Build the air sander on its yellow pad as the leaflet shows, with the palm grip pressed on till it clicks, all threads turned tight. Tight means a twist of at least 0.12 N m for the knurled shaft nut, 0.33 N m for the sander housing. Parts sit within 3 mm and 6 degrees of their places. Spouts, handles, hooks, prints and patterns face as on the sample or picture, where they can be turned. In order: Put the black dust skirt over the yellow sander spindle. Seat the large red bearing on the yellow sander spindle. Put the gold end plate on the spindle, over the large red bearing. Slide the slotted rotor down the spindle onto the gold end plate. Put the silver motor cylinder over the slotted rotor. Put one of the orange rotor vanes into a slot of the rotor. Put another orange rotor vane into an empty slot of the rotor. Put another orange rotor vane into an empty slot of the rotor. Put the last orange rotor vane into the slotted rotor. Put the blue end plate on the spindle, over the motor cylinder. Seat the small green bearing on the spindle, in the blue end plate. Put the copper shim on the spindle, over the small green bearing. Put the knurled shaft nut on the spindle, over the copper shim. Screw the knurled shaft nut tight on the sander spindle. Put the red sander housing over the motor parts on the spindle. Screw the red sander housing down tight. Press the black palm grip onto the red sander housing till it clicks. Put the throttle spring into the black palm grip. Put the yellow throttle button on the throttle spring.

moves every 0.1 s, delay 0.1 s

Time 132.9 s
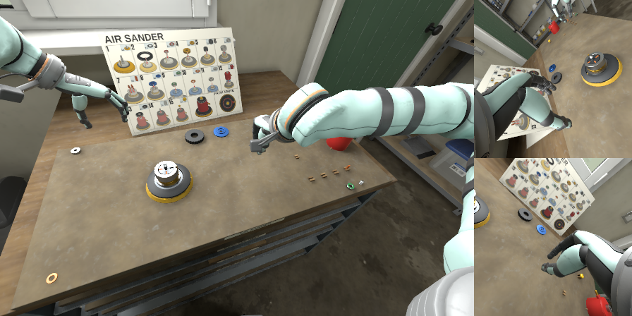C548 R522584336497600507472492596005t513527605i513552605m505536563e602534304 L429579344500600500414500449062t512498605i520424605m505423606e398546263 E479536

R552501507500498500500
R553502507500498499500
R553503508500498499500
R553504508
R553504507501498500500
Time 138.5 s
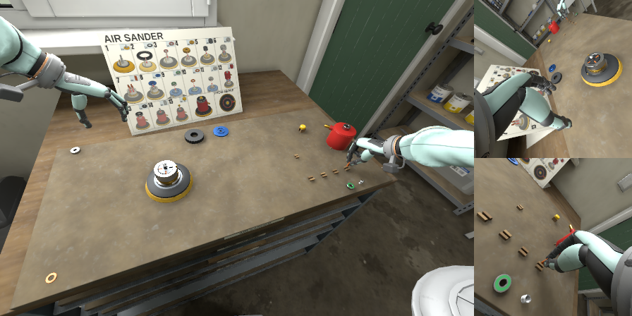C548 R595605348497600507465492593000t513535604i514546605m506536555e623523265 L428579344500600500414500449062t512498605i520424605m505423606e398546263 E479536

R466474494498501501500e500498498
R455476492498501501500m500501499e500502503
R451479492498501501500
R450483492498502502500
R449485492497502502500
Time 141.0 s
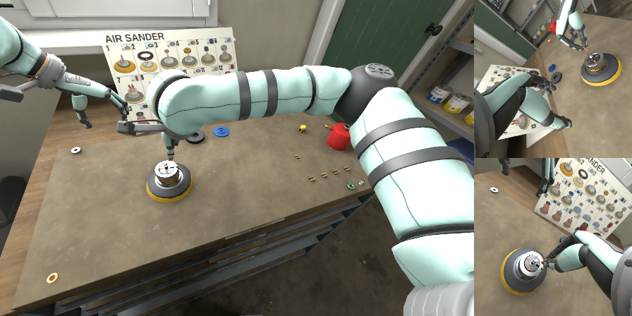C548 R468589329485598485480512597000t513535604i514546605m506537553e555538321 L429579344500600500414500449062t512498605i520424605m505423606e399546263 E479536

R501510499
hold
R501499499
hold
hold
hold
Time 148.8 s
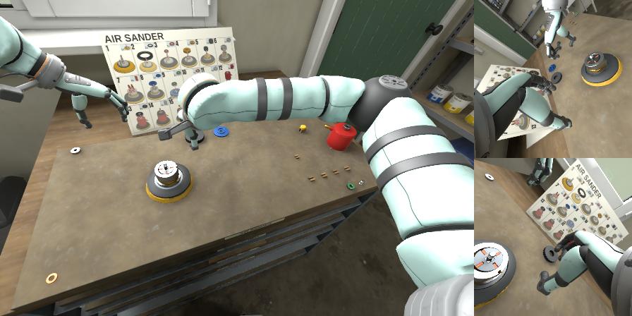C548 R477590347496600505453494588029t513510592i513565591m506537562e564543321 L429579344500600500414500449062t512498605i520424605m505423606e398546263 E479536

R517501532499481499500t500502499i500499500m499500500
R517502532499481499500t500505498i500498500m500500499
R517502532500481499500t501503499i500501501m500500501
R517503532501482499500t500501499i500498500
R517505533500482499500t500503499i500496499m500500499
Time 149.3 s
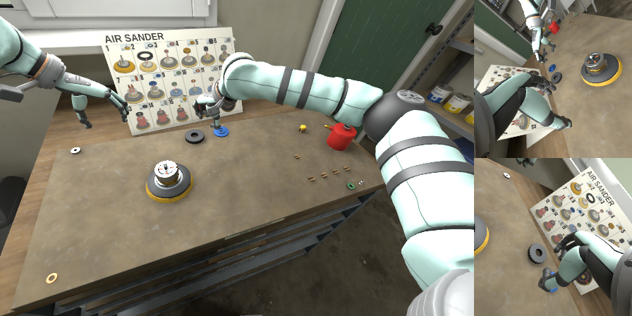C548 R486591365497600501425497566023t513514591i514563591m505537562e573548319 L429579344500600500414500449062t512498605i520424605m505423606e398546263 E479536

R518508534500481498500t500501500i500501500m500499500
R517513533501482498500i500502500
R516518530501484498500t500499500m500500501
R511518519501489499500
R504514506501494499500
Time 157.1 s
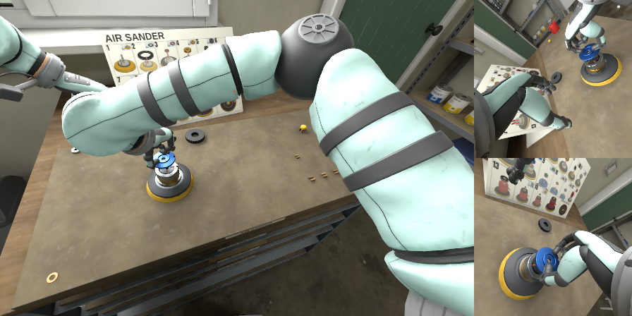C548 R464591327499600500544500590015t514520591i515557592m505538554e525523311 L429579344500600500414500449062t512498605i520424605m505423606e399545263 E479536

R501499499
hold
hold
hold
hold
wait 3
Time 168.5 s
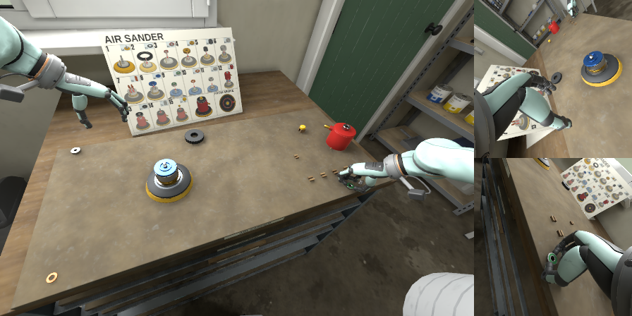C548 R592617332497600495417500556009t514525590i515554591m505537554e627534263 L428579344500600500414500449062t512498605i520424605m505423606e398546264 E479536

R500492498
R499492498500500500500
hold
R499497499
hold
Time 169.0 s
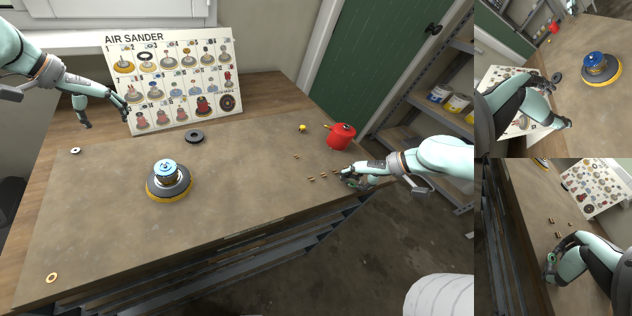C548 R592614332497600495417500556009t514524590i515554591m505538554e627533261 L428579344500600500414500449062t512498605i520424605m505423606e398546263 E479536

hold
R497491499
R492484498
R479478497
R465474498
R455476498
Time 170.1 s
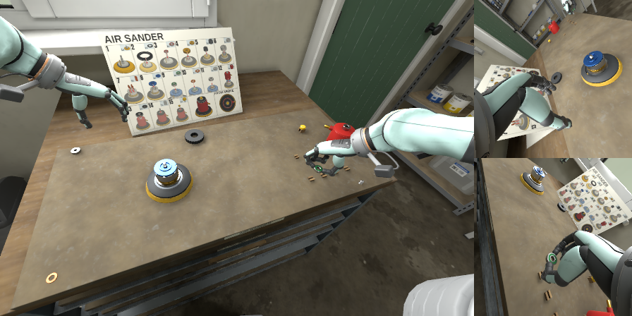C548 R558597331498600495417501556009t514524590i515554591m505538554e625528267 L428579344500600500414500449062t512498605i520424605m505423606e398546263 E479536

R446486497
R446488497
R446489497e472495542
R446489497
R445490497
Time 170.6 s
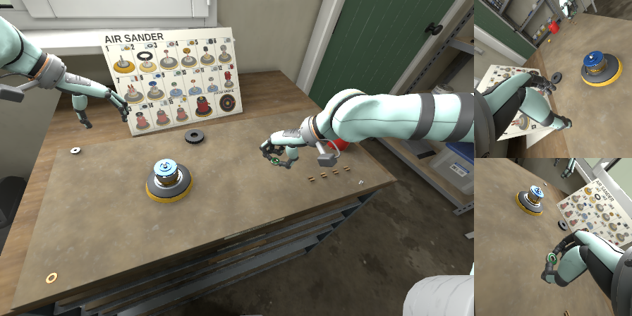C548 R528591330497600495417501556009t514524590i515554591m505538554e615527287 L429579344500600500414500449062t512498605i520424605m505423606e398546263 E479536

R445492497t501503499
R446492497
R446493497e453493531
R446495497e449493527
R445496497
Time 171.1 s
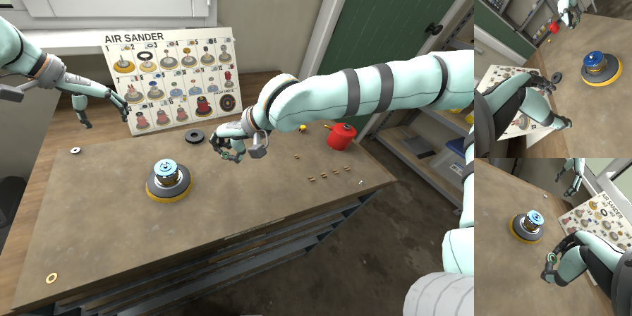C548 R497588328497600495417501556009t515525590i515554591m505538554e592523307 L429579344500600500414500449062t512498605i520424605m505423606e398545263 E479536

R445498498
R447500498
R452506498
R458510498
R474512499
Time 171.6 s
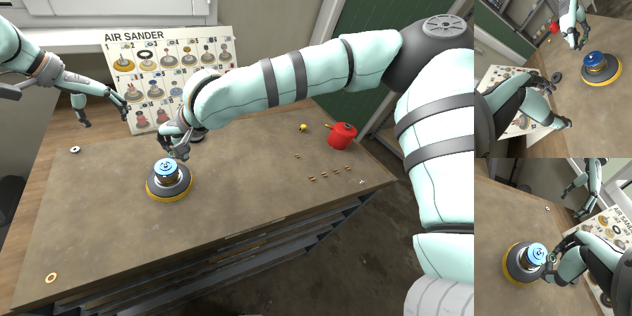C548 R469589327498600495417501556009t515525590i515554591m505538554e563522316 L429578344500600500414500449062t512498605i520424605m505423606e399545263 E479536

R490513500
R500508500
hold
hold
hold
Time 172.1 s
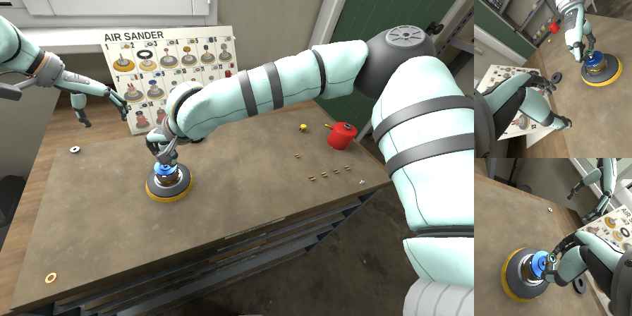C548 R464593327497600495417500556009t515525590i515554591m505538554e555526318 L429578344500600500414500449062t512498605i520424605m505423606e398545263 E479536

hold
hold
hold
R502499499
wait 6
R501500499
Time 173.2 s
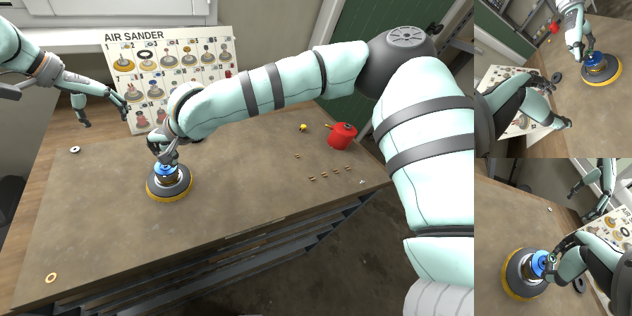C548 R464593327497600495417500556009t515525590i515554591m505538554e556526318 L429578344500600500414500449062t512498605i520424605m505423606e399545263 E479536

R501502500499500501500
R500503500
R500504499
R501504498
R501503499
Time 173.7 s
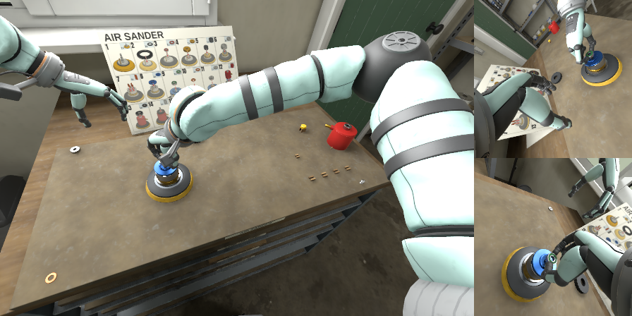C548 R464596327496600494417500556009t515525590i515554591m505538554e556527319 L429578344500600500414500449062t512498605i520424605m505423606e399545263 E479536

R501501499
hold
hold
Rt499502499i500497500
Rt500501500i500499500
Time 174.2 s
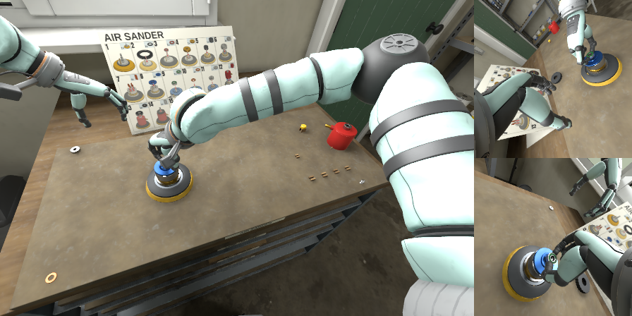C548 R464596327496600494417500556009t515525590i515554591m505538554e556528319 L429578344500600500414500449062t512498605i520424605m505423606e399545263 E479536

Rt500499500i500501500
Rt500498500i500502499
Rt500498500
R500499499i500501500
R500498499t500499500m500500502
R501493499t500499500i500501501m500499504
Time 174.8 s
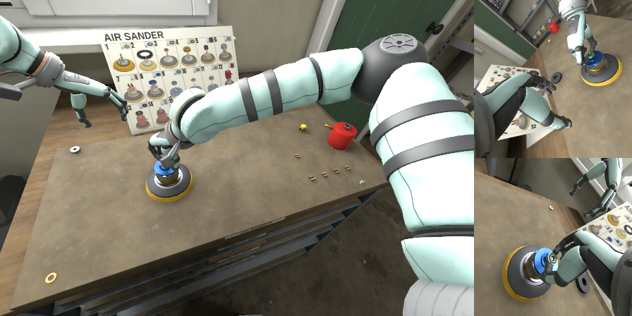C548 R464597327496600494417500556012t515522590i515556591m505538554e556528319 L429578344500600500414500449062t512498605i520424605m505423606e399545263 E479536

R501488499501500499500m500500505
R501491499m500500505
Rm500500504
hold
Rm500500502
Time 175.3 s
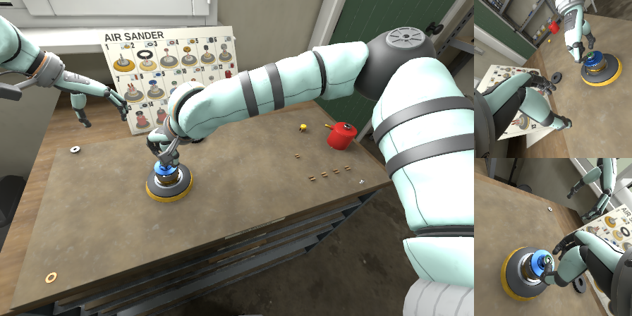C548 R464594327497600495417500556013t515522590i515557591m505537561e556526318 L429578344500600500414500449062t512498605i520424605m505423606e399545263 E479536

Rt500503500i500497500
Rt500505500i500495500
hold
hold
Rt500501499i501497498
Rt501511494i502488493m500500498
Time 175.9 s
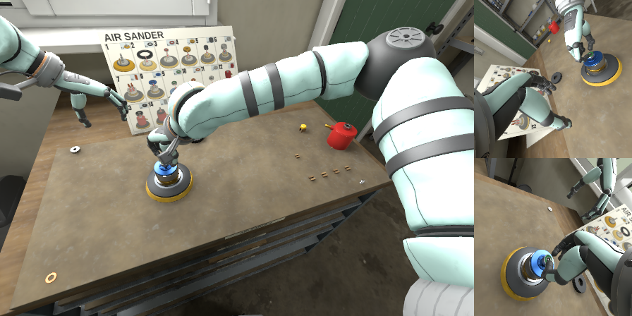C548 R464594327497600495417500556006t515526590i515553592m505537562e556526318 L429578344500600500414500449062t512498605i520424605m505423606e399545263 E479536

Rt500500501i500500501m500499500
Rt501506498i501494498m500500499
Rt500495503i499506503m500500501
hold
hold
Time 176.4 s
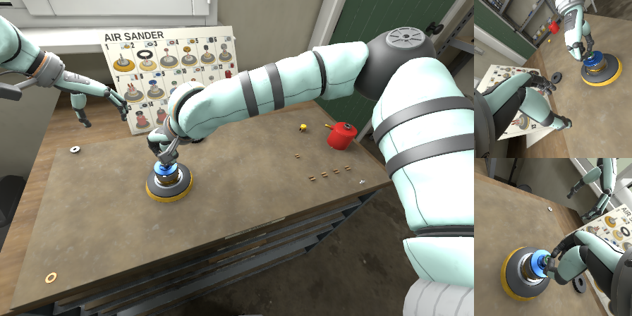C548 R464594327497600495417500556000t515530589i516548590m505537562e556526318 L429578344500600500414500449062t512498605i520424605m505423606e399545263 E479536

R500501499
R500503499
R501504499
R501504499500501500500
R501505499500505500500
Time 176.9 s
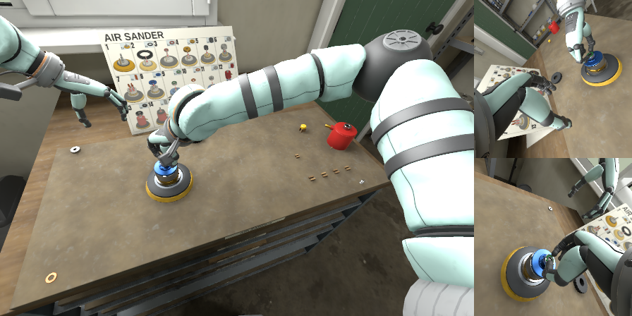C548 R464595327497600495417500556005t515527590i515552591m505537562e556527319 L429578344500600500414500449062t512498605i520424605m505423606e399545263 E479536

R501507499500510500500t499500501
R501509498500514500500i499500502e490501500
R501511499500517500500t500500501i499501502e485499499
R501511499500518500500t501505499i500497500m500500499e486502500
R501511499500518499500t502510497i502493497m500500497
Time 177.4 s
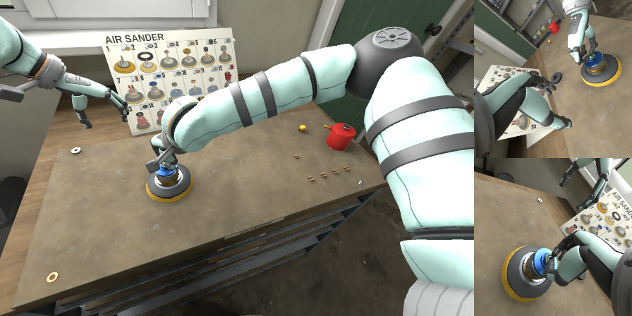C548 R464597328495600496433499574003t514528589i515550590m505537562e552526319 L428579345500600500414500449062t512498605i520424605m505423606e399546264 E479536

R501509499500518499500t502510496i502491496
R501508499500518499500t501507498i500495499m500500497
R500509499499517499500t501505500i499497500m500500497
R500509499499515500500t501503501i499498501
R501509499500509500500t502502501i500499501m500500497
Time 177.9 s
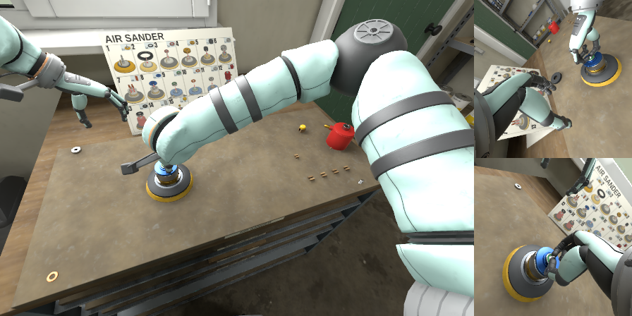C548 R464598328494600498460499592000t513531587i516548588m505537557e544525318 L429578345500600500414500449062t512498605i520424605m505423606e399546264 E479536

R501509499500503499500i500500502
Rt502501502m500500498
Rm500500498
Rm500501498
Lt501501500i499497500m500505499
Lt500505500i496493500m499520492
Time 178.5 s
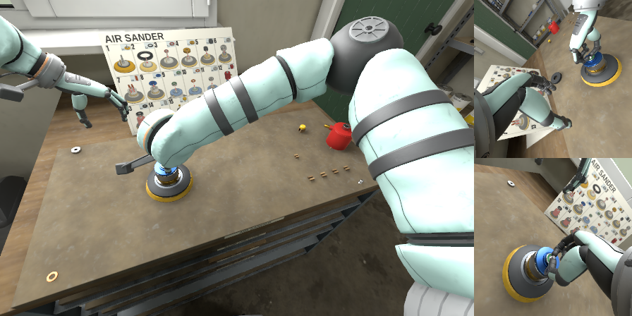C548 R464598328494600499465499594000t513531587i516548588m505537553e542524317 L429579345500600500414500449062t512498605i520424605m505423606e399546264 E479536

Lt500509499i494490499m499536474
Lt500510499i494491499m500532463
Lt500508499i496494499m501518470
Lm501505485
Lm500502494
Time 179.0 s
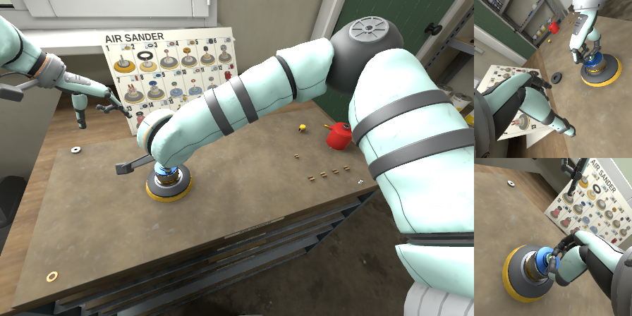C548 R464598328494600499465499594000t513531587i516548588m505538553e542524317 L429578345500600500414500449060t512510603i513411604m505463568e399546264 E479536

Lm500500496
hold
hold
hold
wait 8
R501503499 L500501494t500494501i500502500
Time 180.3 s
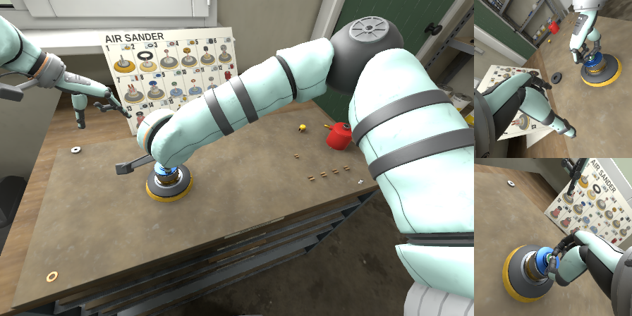C548 R464598328494600499465499594000t513531587i516548588m505538553e542524317 L429578345500600500414500449060t512511603i513412604m505463563e399546264 E479536

R501495499 L499502486t501490499i500507500
R502481500t502500502 L497504473500502500500t500487495i500512493
R505466502500500499500t501501501m500500501 L497505461500503500500t500487488i500511490
R513457504501500498500t500496501i499503502m500499506 L497507452500504499500t500489488i500510487
R521457508501500498500 L496509448500505499500t500489492i500509492
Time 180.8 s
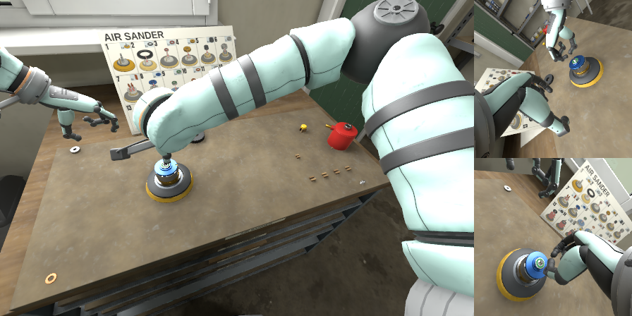C548 R466588328495600498465500594000t515531589i516548590m505537554e546519315 L428581330500600500413500451035t513494596i513428597m505463563e389547253 E479536

R526460513500500498500m500500505 L496511449499506500500t501490496i501510496e477503463
R529464516500499498500m500500502 L496513450499506500500t501492499i501509499e480501463
R529469515501499497500m500500502 L496514450499506500500t501497500i501505500
R526474513m500500502 L496514450498506500500t500499500i501503500
R520481510 L496514451499506499500i500502500
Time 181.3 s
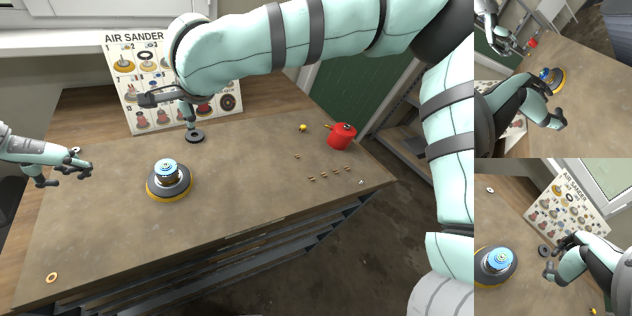C548 R480569336499600500464500593005t514527590i515551592m505536560e561510311 L425588303499600501408500461018t514482591i514440592m505463563e375549231 E479536

R513489506m500500502 L496516451499506499500t500498500i500501500
R506495502 L495519452499505500500t500500499i500501500
L495521454499505500500t500497499i501504499m500500498
L497524459499504500500t500500499i500501500m500500499
L498526467499504500500t500497500i500503499m500500499
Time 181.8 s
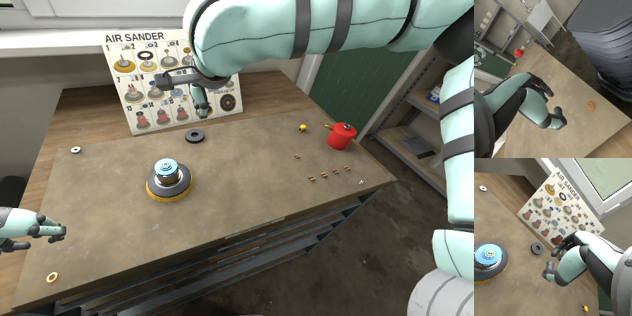C548 R485565339499600500464500593005t514527590i515551592m505536562e568509310 L422599278500600501405500470014t514480590i515444591m505463562e371547208 E479536

L499522480t500499500i499498500m500500501
L500515492
L500507498
hold
L501499499
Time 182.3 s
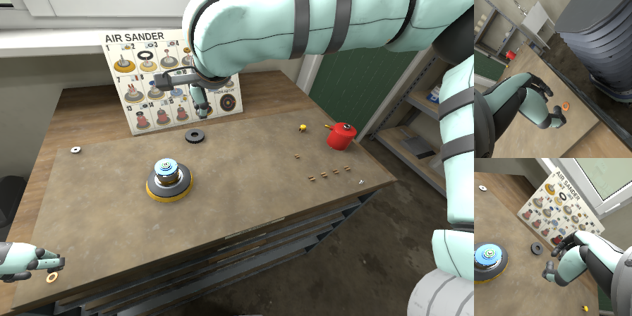C548 R485565339500600500464500593005t514527590i515551592m505536562e568509310 L422608270500600500404500472014t514479590i514442591m505463562e371547201 E479536

hold
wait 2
L501499500
L502499500
L502498500
hold
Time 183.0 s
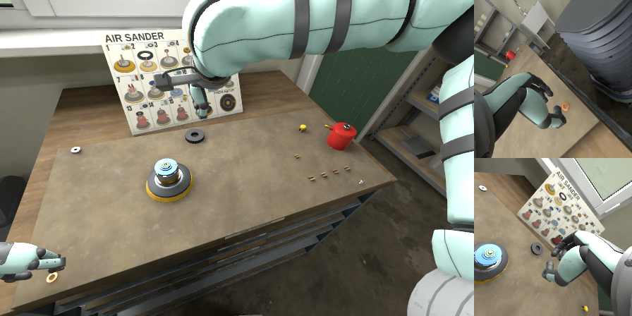C548 R485565339500600500464500593005t514527590i515551592m505536562e568509310 L422608270500600500404500472014t514479590i514442591m505463562e371548202 E479536

hold
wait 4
L501505499
L500512499
L500514499
L501514499
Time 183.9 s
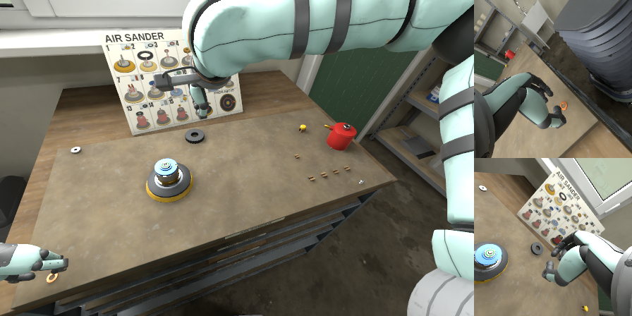C548 R485565339500600500464500593005t514527590i515551592m505536562e568509310 L422611270500600500404500472014t514479590i514442591m505463562e370549202 E479536

L501511499
L501506499
hold
hold
L501499500t500500501
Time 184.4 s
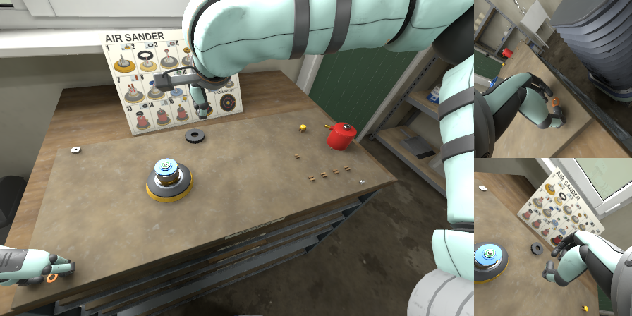C548 R485565339500600500464500593005t514527590i515551592m505536562e568509310 L422616270500600500404500472014t514479590i514442591m505463562e370552203 E479536

hold
hold
L501500499i500499501
Le500500502
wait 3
Lt500495500i500504501
hold
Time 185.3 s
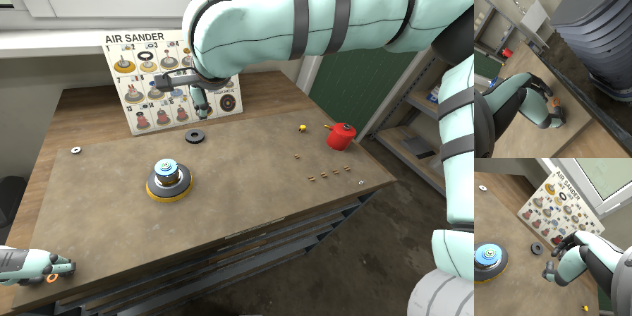C548 R485565339500600500464500593005t514527590i515551592m505536562e567509310 L422616271500600500404500472014t514479591i514442591m505463562e370552203 E479536

L501501499t501496500i501505501
L500501499t501498500i501505500
Li501505500
Lt500498500i500505500
Lt500498500i500505500
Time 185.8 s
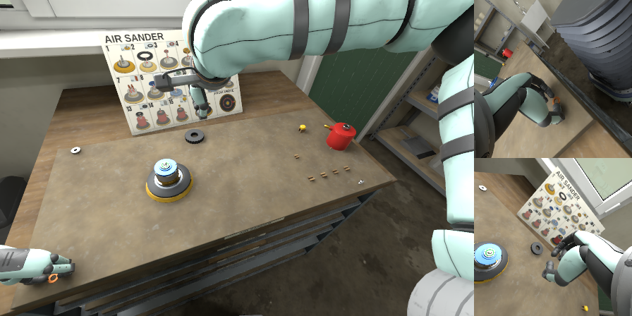C548 R485565339499600500464500593005t514527590i515551592m505536562e567509310 L422616271500600500404500472006t515474591i515447591m505463562e370552203 E479536

Lt500498500
Lt500501499i500501499
Lt500499498i500503498m500500498
Lt500498498m500500497
Li500504499
Lm500500497
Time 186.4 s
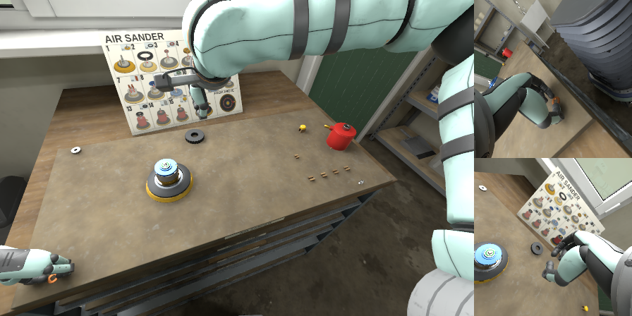C548 R485565339500600500464500593005t514527590i515551592m505536562e567509310 L422617271500600500404500472005t514474590i515448591m505463561e370552203 E479536

hold
Lm500500497
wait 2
L500498499m500500498
L500497499
L500494499
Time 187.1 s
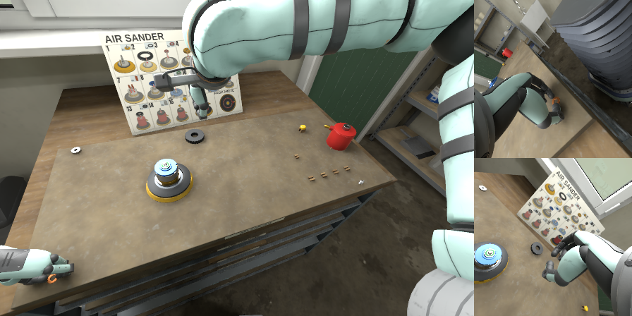C548 R485565339500600500464500593005t514527590i515551592m505536562e567509310 L422616271500600500404500472005t514474590i515449591m505463556e370552203 E479536

L501492499
L501494499
hold
hold
hold
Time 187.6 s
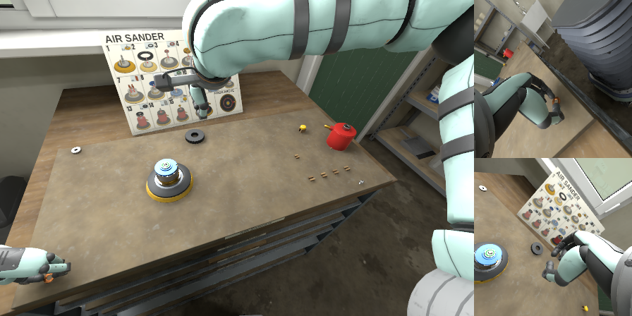C548 R485565339500600500464500593005t514527590i515551592m505536562e568509310 L422614270500600500404500472005t514474590i515449591m505463555e370551203 E479536

L502492501
L504485503
L510477511
L517471520
L523470529
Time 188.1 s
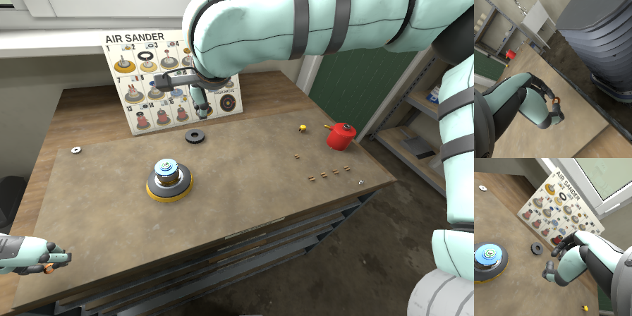C548 R485565339500600500464500593005t514527590i515551592m505536562e568509310 L425607274500600500404500472005t514474590i515449591m505463555e370550205 E479536

L526473535t501496499i501504499m500499499
L528477537e509505547
L530480538e513503549
L531483538e517503549
L531485539501500499500e521503548
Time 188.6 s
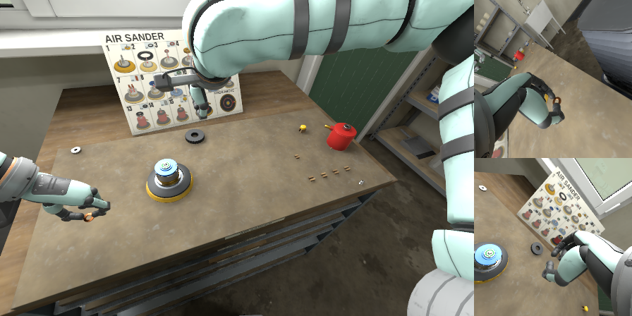C548 R485565339500600500464500593005t514527590i515551592m505536562e568509310 L439594294500600499404499473006t515474590i515449592m505462554e374552228 E479536

L531487539
L530489540
L530492540
L531496539
L528501536
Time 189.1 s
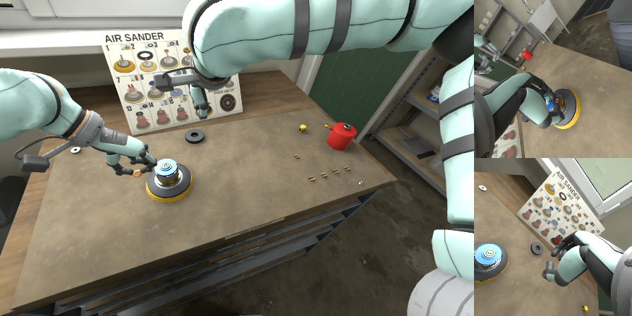C548 R485565339500600500464500593005t514527590i515551592m505536562e568509310 L456589317500600499404500473006t515474590i515449592m505462554e388552253 E479536

L522506530
L513510517
L505511506
L500507501
hold
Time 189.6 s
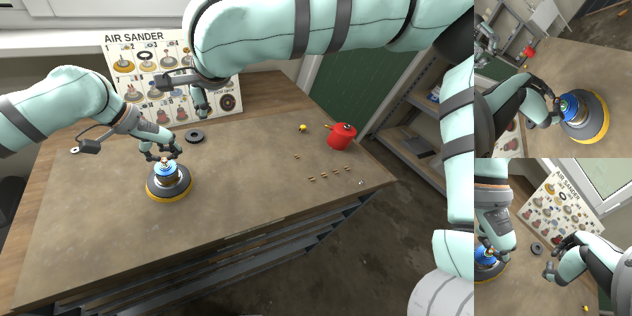C548 R485565338499600500464500593005t514527590i515551592m505536562e567509310 L464593328500600500404500473006t515474590i515449592m505462554e400555264 E479536

hold
hold
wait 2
L499499498
hold
hold
